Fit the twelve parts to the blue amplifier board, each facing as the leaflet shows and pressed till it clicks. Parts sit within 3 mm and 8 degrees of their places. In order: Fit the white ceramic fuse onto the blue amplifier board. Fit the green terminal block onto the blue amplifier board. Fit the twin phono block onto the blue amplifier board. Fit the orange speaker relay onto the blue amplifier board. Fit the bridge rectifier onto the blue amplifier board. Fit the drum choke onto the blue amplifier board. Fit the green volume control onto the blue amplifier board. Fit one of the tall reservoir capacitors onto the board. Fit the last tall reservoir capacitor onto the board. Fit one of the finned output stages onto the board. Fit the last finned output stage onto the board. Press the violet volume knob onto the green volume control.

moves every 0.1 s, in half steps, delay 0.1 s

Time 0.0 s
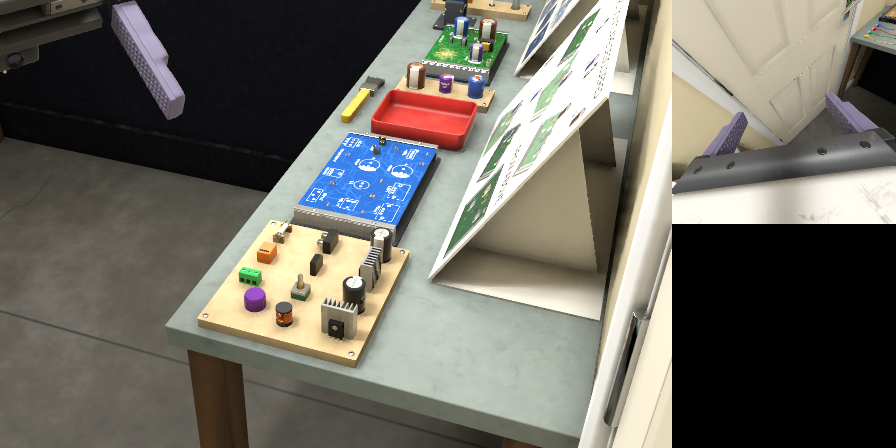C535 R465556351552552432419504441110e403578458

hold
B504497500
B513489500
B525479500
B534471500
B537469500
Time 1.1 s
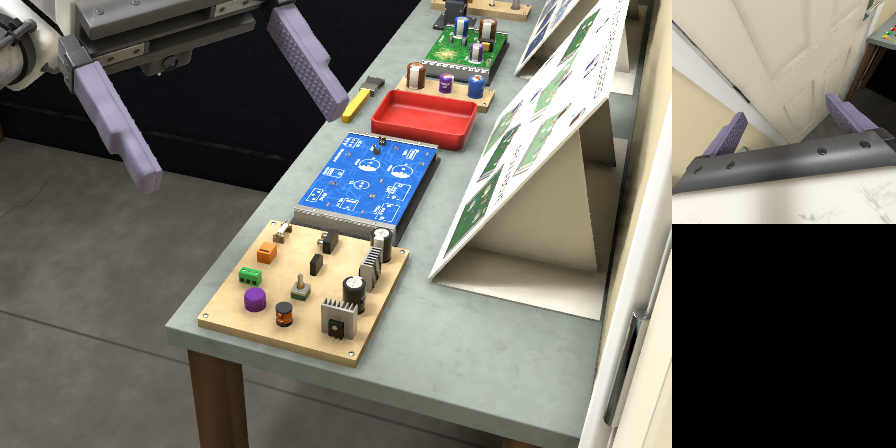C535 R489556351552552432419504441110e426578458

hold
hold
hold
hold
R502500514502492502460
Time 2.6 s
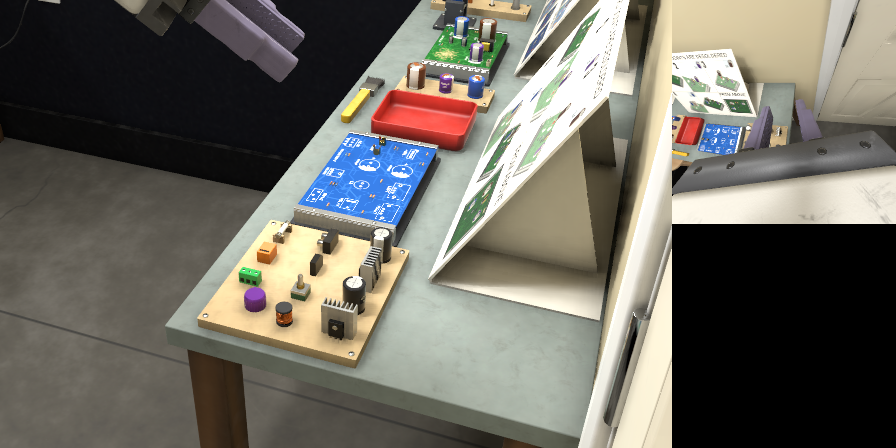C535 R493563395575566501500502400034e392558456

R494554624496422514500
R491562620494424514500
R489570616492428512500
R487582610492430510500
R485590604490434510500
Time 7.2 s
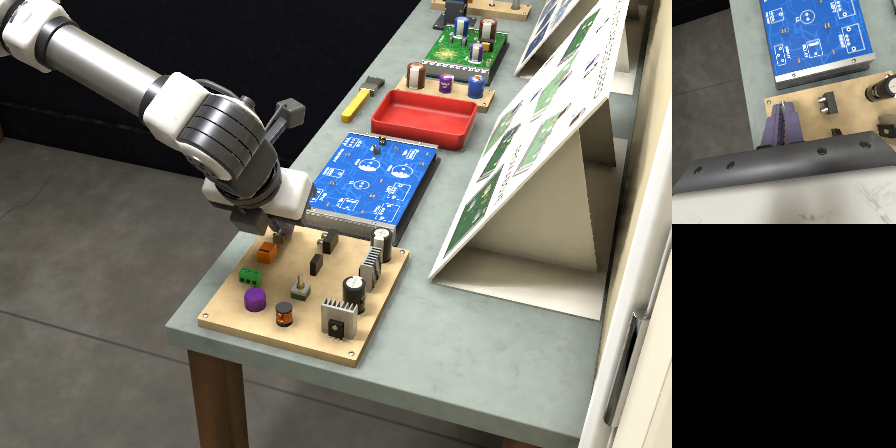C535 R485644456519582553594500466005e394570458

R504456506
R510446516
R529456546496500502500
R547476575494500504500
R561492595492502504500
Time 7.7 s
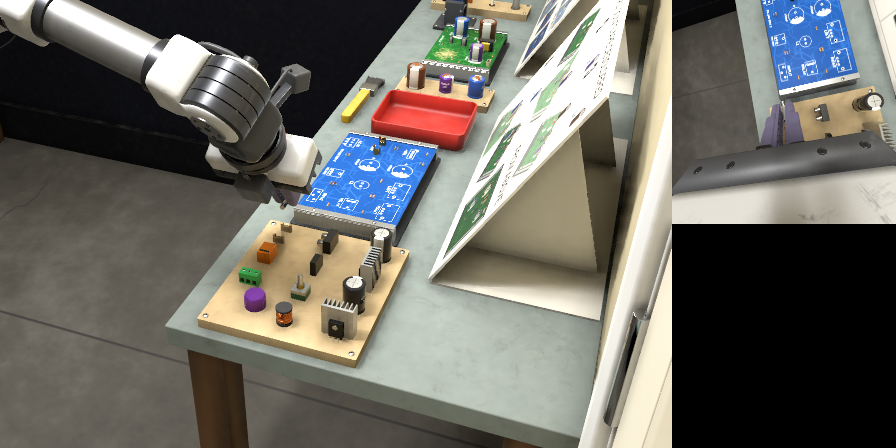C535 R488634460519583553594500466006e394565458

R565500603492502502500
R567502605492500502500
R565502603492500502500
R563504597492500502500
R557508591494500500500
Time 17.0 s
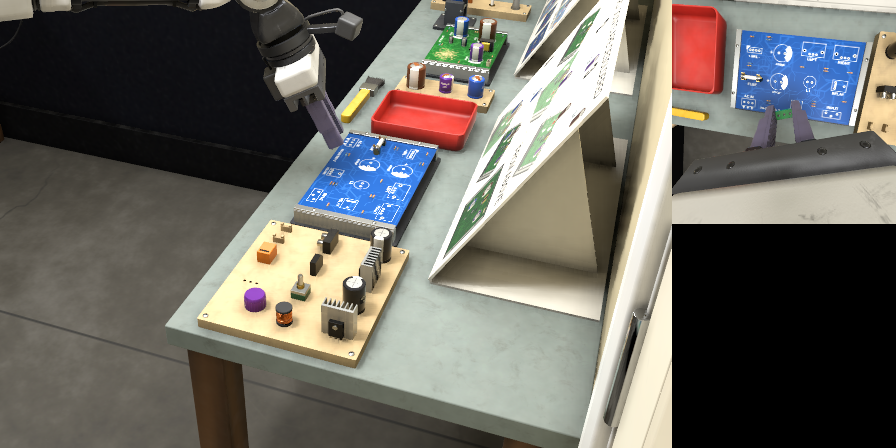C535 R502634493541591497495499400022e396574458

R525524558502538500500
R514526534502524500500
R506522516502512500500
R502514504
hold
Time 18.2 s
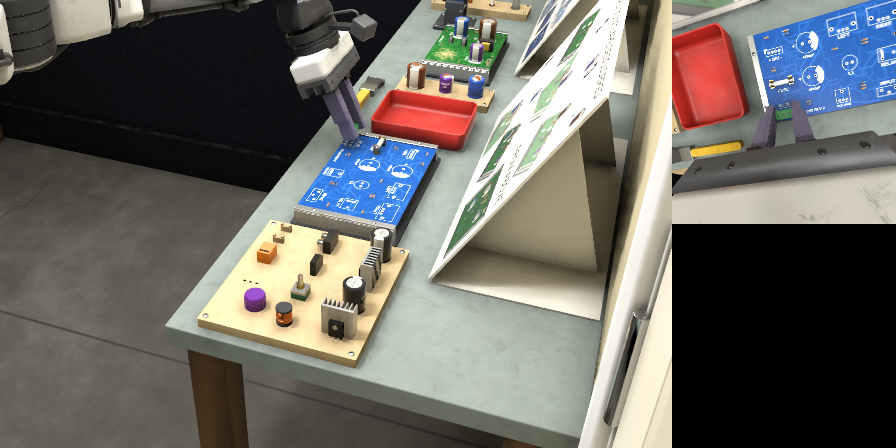C535 R508640507539591486466500406022e415581459

R502514500502500500500
R500512500
hold
hold
R502508498
R502504498
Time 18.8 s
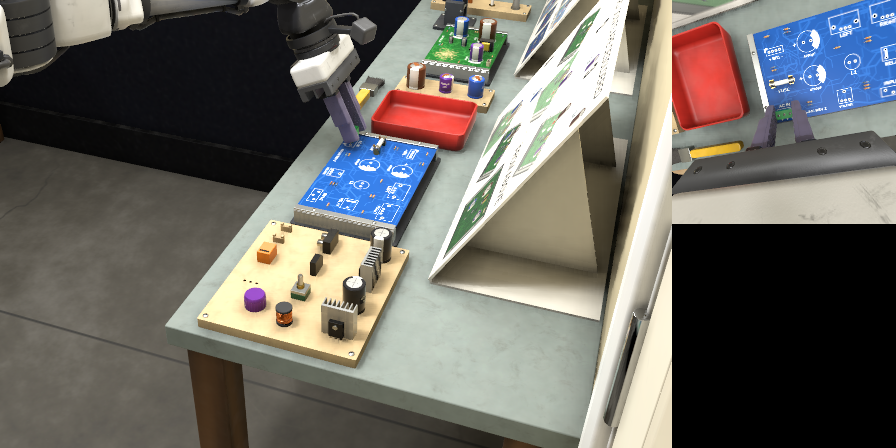C535 R508641507539591486466501406022e415581459

R500504498
R498504498
hold
R500504500
R502506502
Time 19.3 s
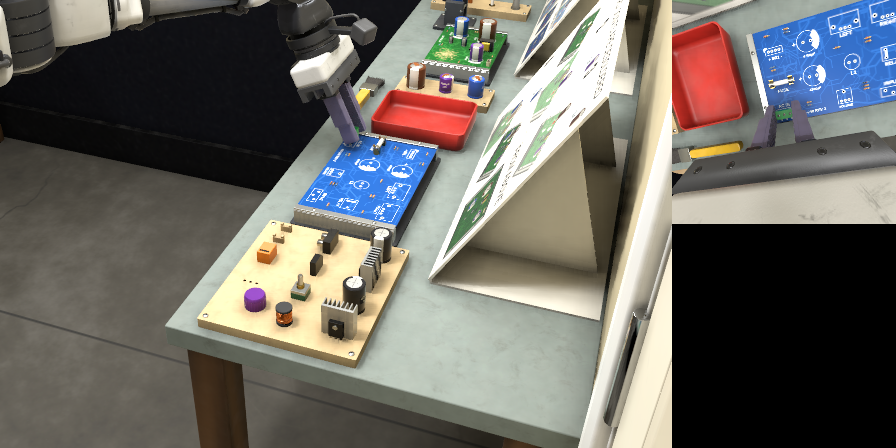C535 R508641507539591486466501406022e415581459

R500508500
hold
R500504500
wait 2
R500510500
R500514500
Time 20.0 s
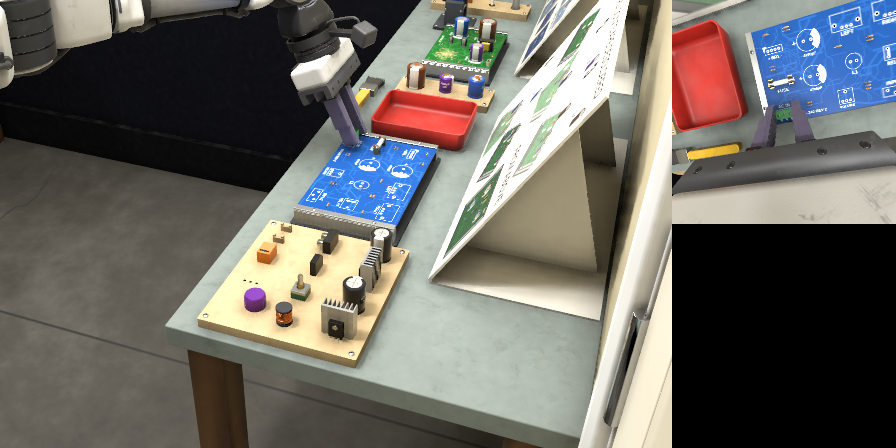C535 R509642507539591486466501406022e415582459

R500520500
R500522500
R500512500
R500500502
R500498500
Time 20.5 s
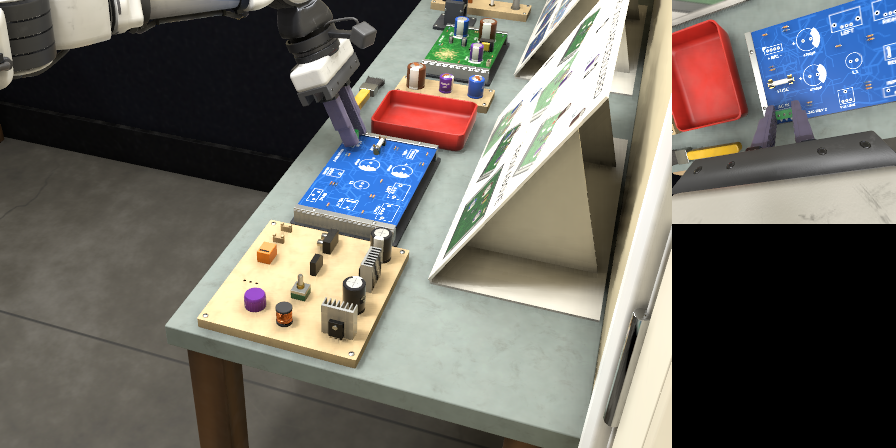C535 R508642507539591486466501406022e415582459

hold
hold
R500500500
R500502500500500500510
R500502500500500500508
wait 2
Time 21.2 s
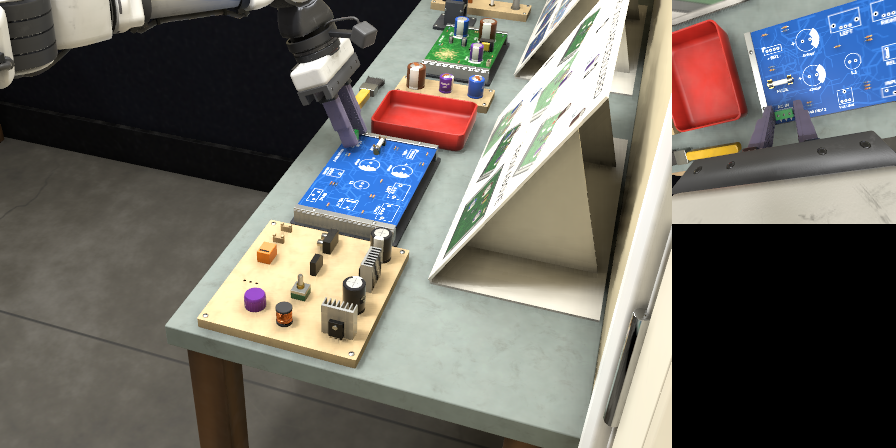C535 R508642507539591486466500406032e415582459

hold
R500502500
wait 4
R500488500
R500472500
R500446500
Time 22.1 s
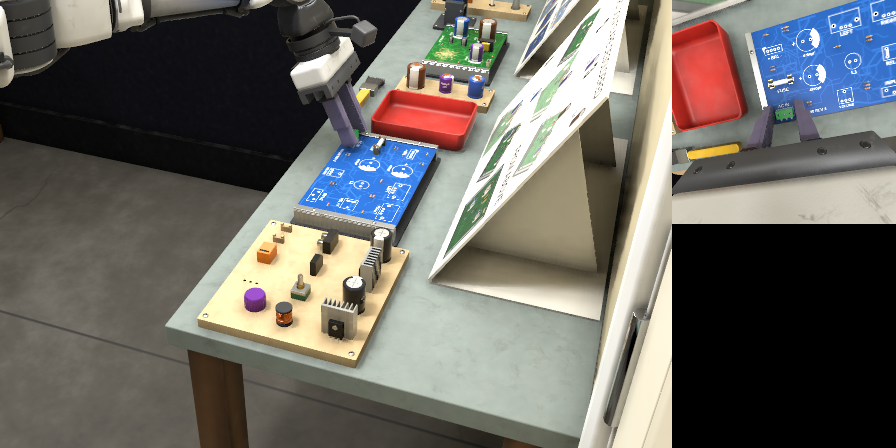C535 R508640507539591486466500406030e415581459

R500434492500500500509
R495450454
R489478410
R485496380
R484500372
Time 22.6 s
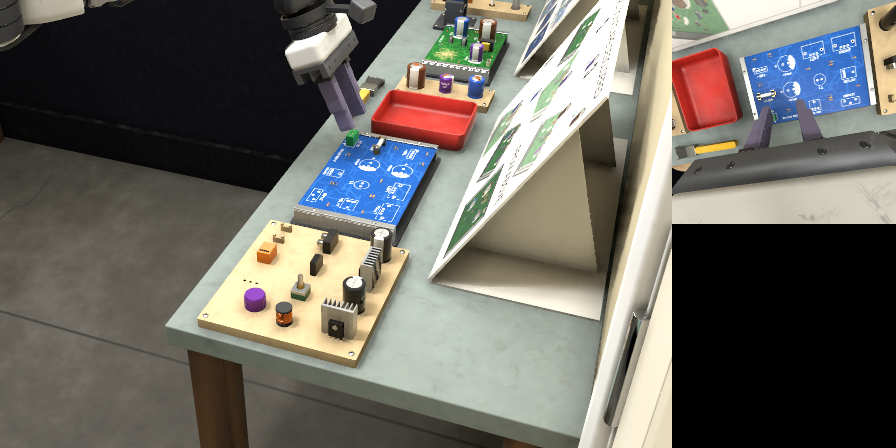C535 R507630495539591486466501406039e407575459

R486502368
R486504368
R484512374
R485520384
R489532406
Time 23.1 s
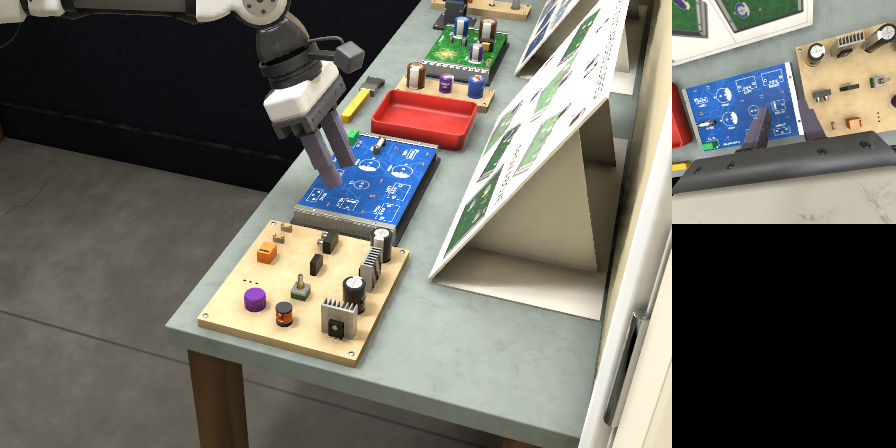C535 R502632462539591486466500406039e391572457

R493538428
R495536458
R498530480
R498518494
hold
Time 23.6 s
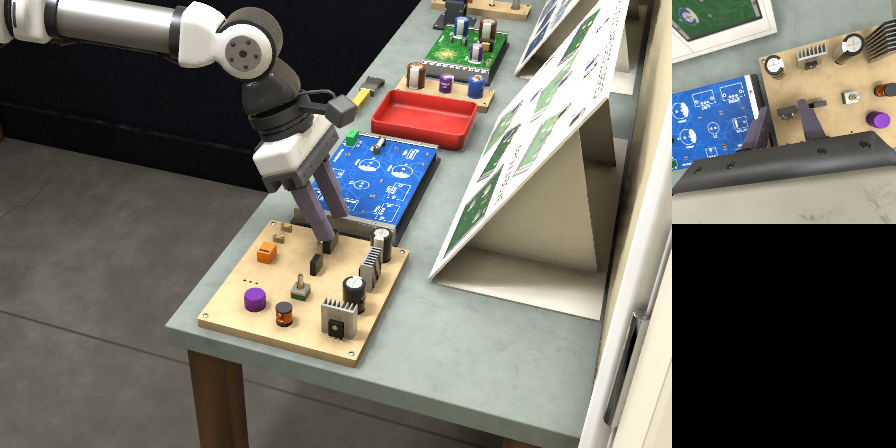C535 R501640449539591486466500406039e388574457

hold
hold
R502512500
R502522500
R502524500
R500518500
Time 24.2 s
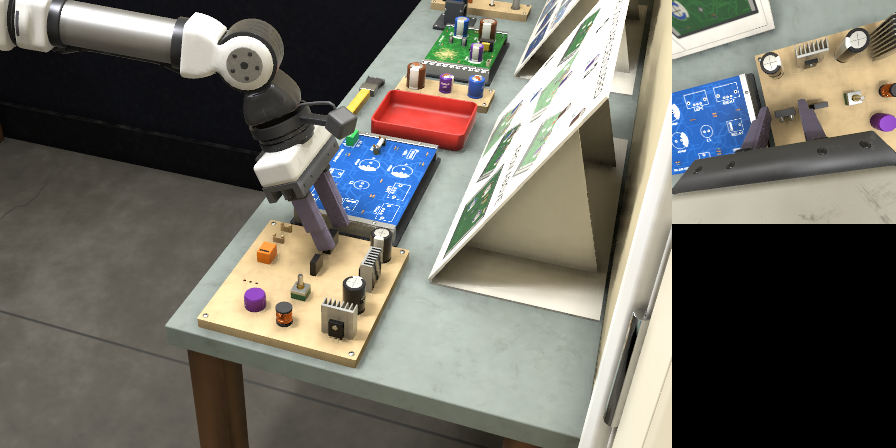C535 R501643449539591486466500406039e389576457

R500512500
hold
hold
R500500500500500500461
hold
hold
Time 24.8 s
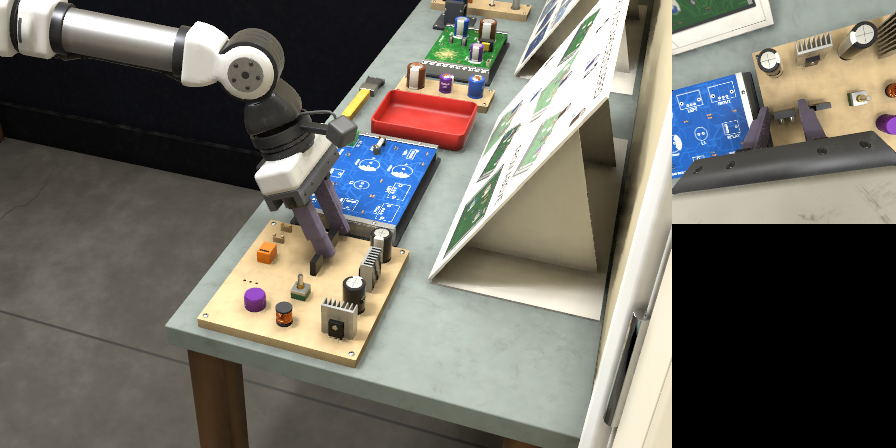C535 R501645449539591486466500406039e389577457

hold
hold
hold
R500488500
R498474504
R494462520
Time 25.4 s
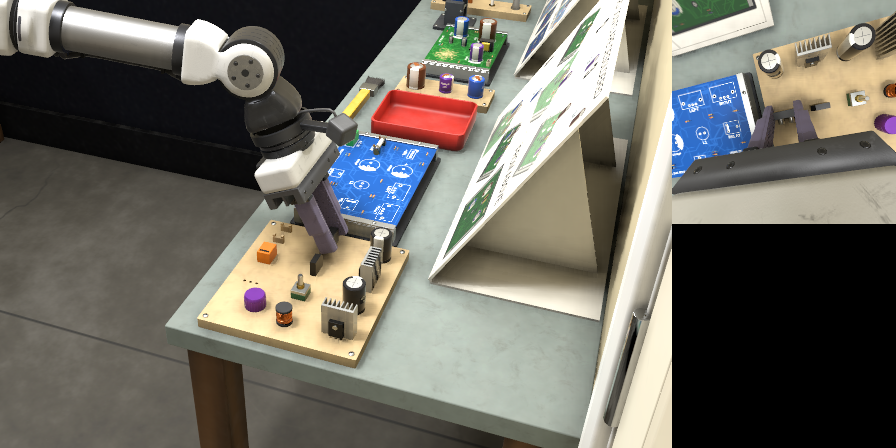C535 R501644449539591486466500406027e389577457

R490458540
R485468572
R477484596
R477496596
R483504576
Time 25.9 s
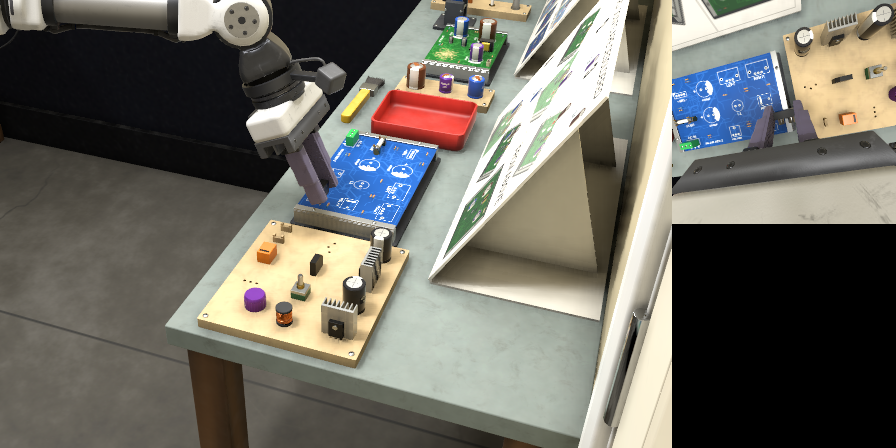C535 R497636465539591485466500406027e387574456

R491514542
R496520514
hold
R500506498
hold
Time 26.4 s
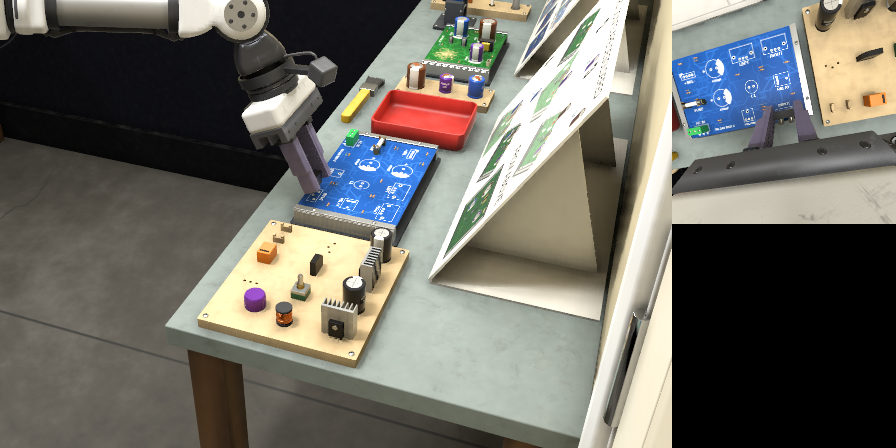C535 R496639473539591486466500406027e386577456

hold
R500504500
R502510500
R502514500
R500516500
hold
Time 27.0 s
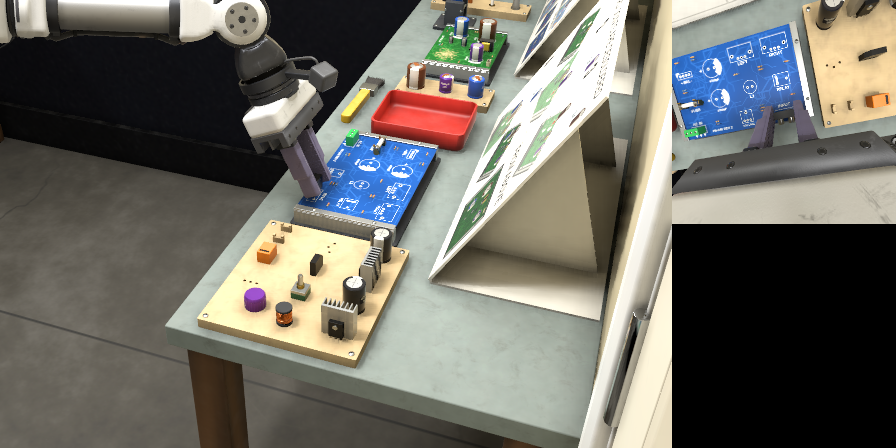C535 R496641472539591486466500406027e387577456

R500504500
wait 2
R500508500
R500514500
R500520500
R500522500500498502500
R500512500
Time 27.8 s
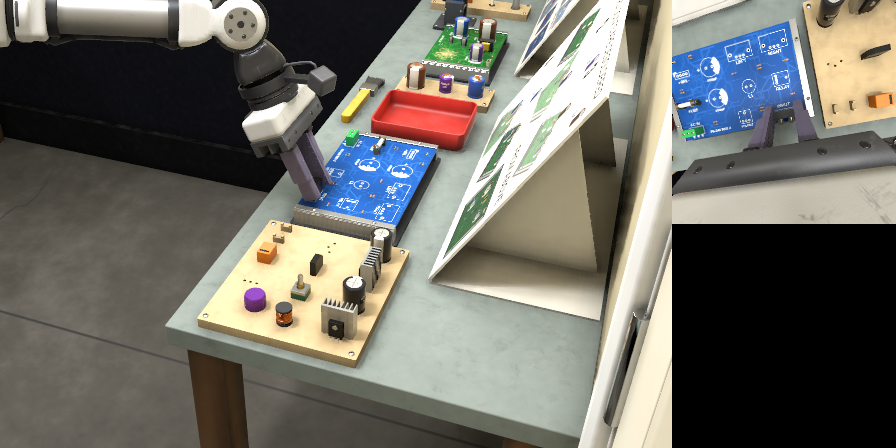C535 R496642472540591486466500406027e387578456

R500500500
R500498500
hold
hold
R500500500
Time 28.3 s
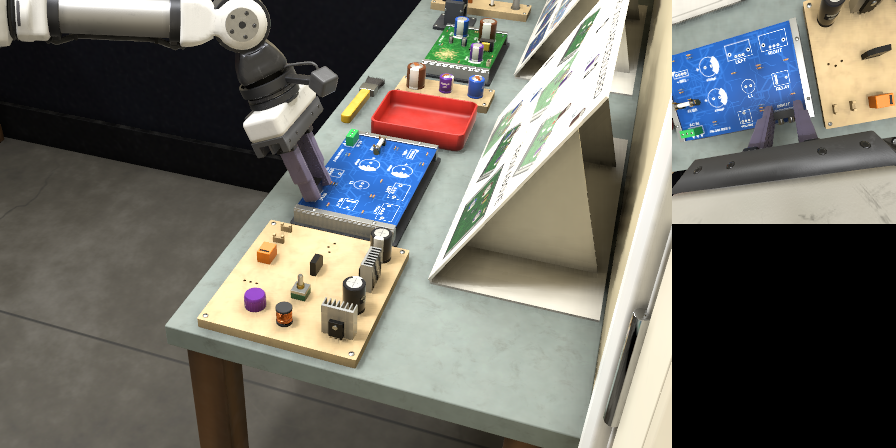C535 R496642472539591486466500406027e387578456

R500500500500500500510
R500500500500500500508
hold
hold
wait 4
R500488500
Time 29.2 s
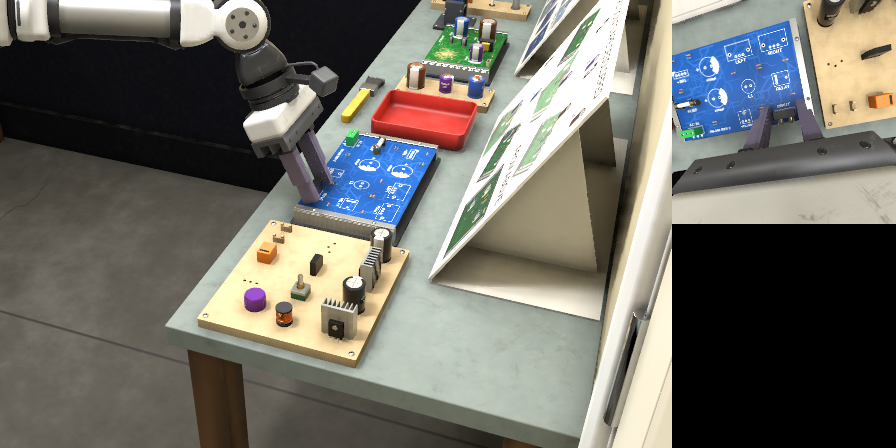C535 R496642472539591486466500406035e387578456

R500472500500502500500
R498460494500510502500
R494460484502522506492
R486474468506548512500
R477490452510572516500
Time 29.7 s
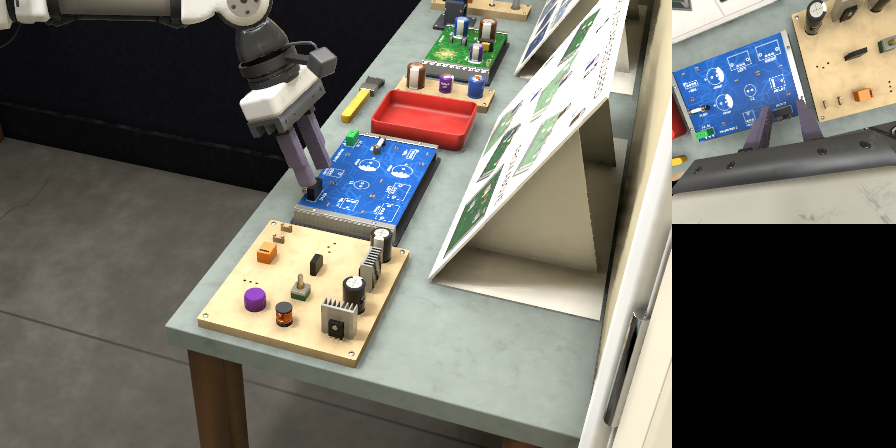C535 R495635470534592483456500410033e387574456

R471500442514588518500
R469500440518592518500
R469502440522592514500
R471506442524592512500
R473512444522590508500
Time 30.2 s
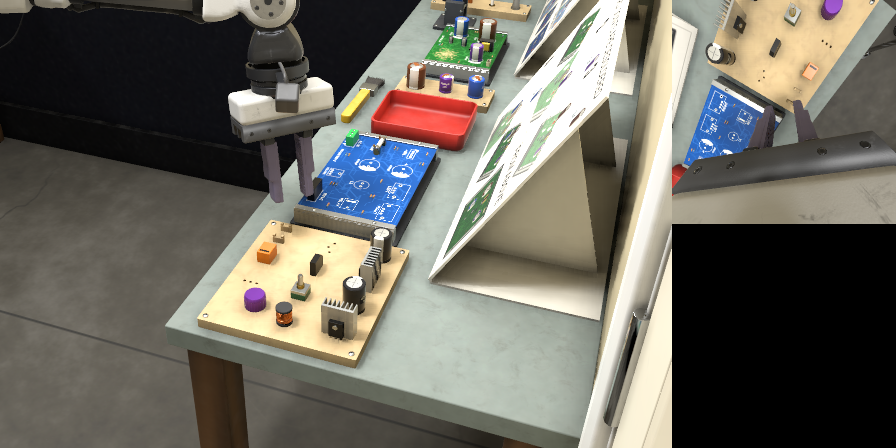C535 R487635456506598483406500467027e394568458

R475514448522584504500
R477520456518570500500
R482522466514554498500
R488524478508536498500
R494524488506520498500
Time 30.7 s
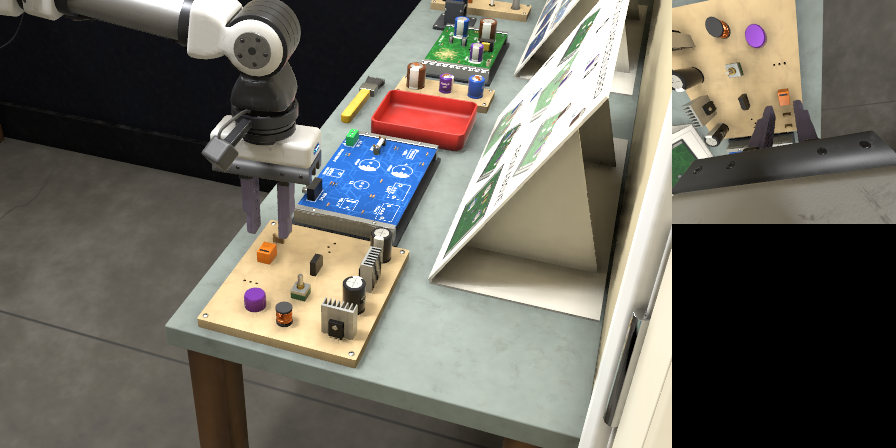C535 R481639445499600498404499529027e394565458

R498516494
R500506498
hold
hold
R500512500
R500522500
